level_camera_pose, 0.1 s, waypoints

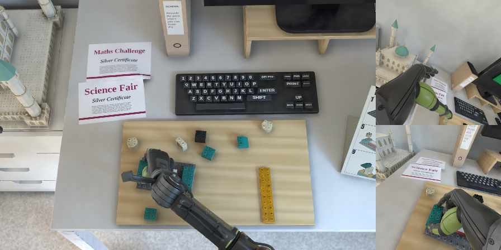R -190 1346 469, -44 89 7, 16 0 99, 31, tips 18 15 124, 16 78 125, 7 43 74, -10 40 66, -21 39 60. L -500 1002 499, 84 38 38, 43 -5 -90, 96, tips 15 12 123, 21 -106 124, 4 -106 125, -13 -107 122, -28 -104 102. Base. Camera 1395, -4 91 41, 100 5 0
R452837367456589507516500599031t500500500i500500500m500500500r500500500l500500500 L375751375584538538543495410096t500500500i500500500m500500500r500500500l500500500 B500500500

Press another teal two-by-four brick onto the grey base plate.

R454842366457590503517505599016t491509500i499496500l500500499 L375751375584539538543494410096 B501501501
